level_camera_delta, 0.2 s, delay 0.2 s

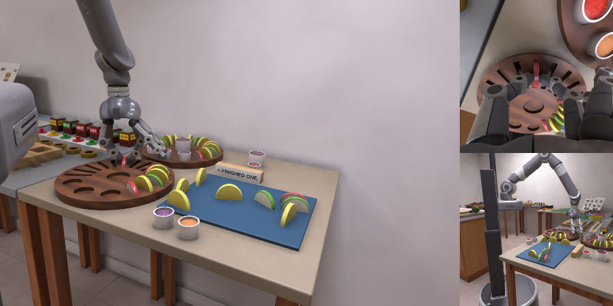R -299 284 833, 5 100 1, 98 -5 17, 9, tips 0 -18 176, 30 115 165, 0 15 178, -30 115 165. Base. Camera 333, 2 29 96, 100 -7 0

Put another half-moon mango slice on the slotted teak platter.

R500489500500500500506t500497500i500507495m500503500r500507495 B500500500
